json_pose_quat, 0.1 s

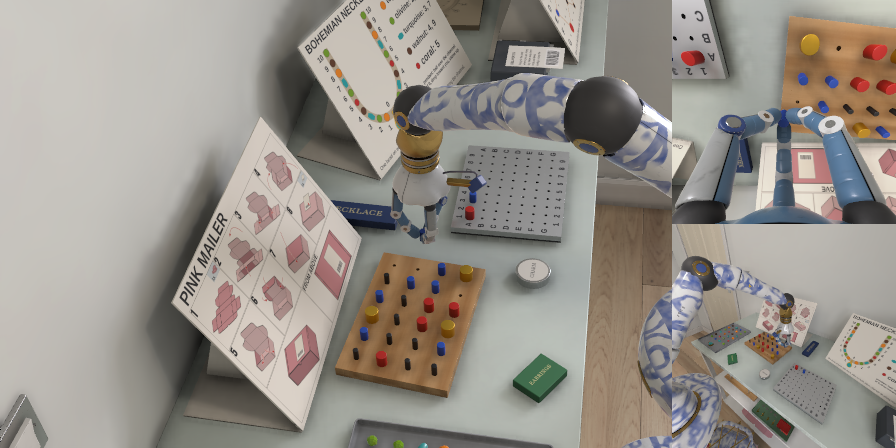R 518 -253 908, 1 -1 -100, 74 67 0, 8, tips 0 -12 146, 10 6 146, -10 6 147. Camera 641 924 2017, 1 -74 -67, -99 7 -10
{"arm": {"position": [0.518, -0.253, 0.908], "rotation": [0.005, 0.406, 0.914, -0.005], "gripper": 0.008, "thumb": [0.000, -0.012, 0.146], "index": [0.010, 0.006, 0.146], "middle": [-0.010, 0.006, 0.147]}}

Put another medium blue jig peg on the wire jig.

{"arm": {"position": [0.490, -0.295, 0.914], "rotation": [0.004, 0.406, 0.914, -0.005], "gripper": 0.000, "thumb": [0.000, -0.002, 0.141], "index": [-0.003, -0.002, 0.138], "middle": [0.004, -0.002, 0.138]}}
